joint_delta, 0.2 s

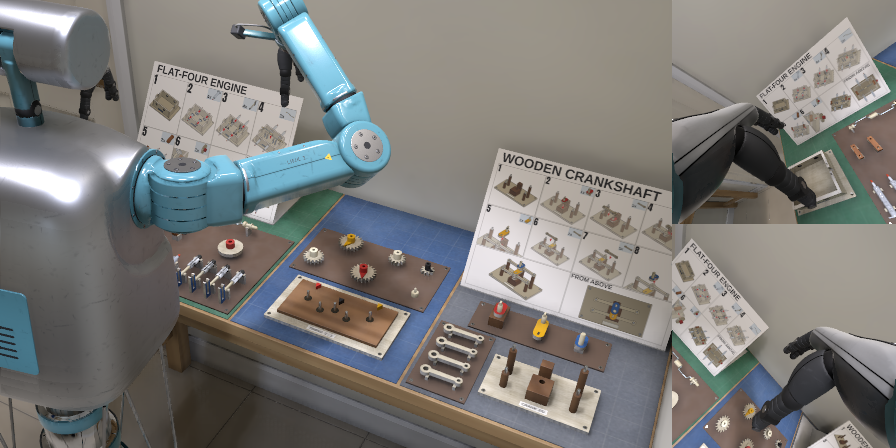R joints 88 49 -43 109 66 -108 45, 499 -270 397, 0 0 -100, 100 -1 0, 96, tips 15 -11 123, 21 104 125, 4 105 125. L joints 87 37 -59 127 60 -110 75, 441 135 316, 0 0 -100, -100 0 0, 96, tips 15 12 123, 21 -106 124, 4 -106 125. Torso joints 344. Base. Camera -837 -711 1067, 79 21 -58, 27 -96 3

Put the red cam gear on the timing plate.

R502543449535494523570483t500511501i500488501m500488500 L502499501500502498501500 T499
